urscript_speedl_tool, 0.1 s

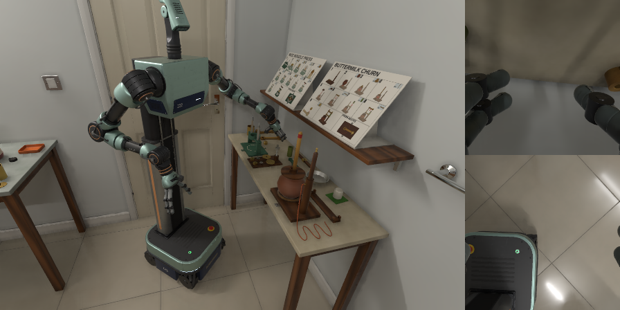R -225 708 839, 34 93 -16, -43 0 -91, 126, tips 0 -75 146, 12 74 147, -12 74 147. L 351 659 1482, 49 83 26, -42 -4 91, 56, tips 0 37 145, 12 -37 147, -12 -35 147. Base. Camera 758, 1 48 88, 100 -3 0

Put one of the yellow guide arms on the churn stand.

speedl(in_tool([0.000, 0.000, 0.000, 0.00, 0.00, 0.00]), a=5) # right
rq_move(0) # right
set_thumb([0.000, 0.000, 0.000]) # right
set_index([0.000, 0.000, 0.000]) # right
set_middle([0.000, 0.000, 0.000]) # right
speedl(in_tool([-0.045, 0.198, 0.117, -0.30, 0.00, -0.42]), a=5) # left
rq_move(141) # left
set_thumb([0.000, 0.000, 0.000]) # left
set_index([0.000, 0.000, 0.000]) # left
set_middle([0.000, 0.000, 0.000]) # left
set_base([0.000, 0.000, 0.00])
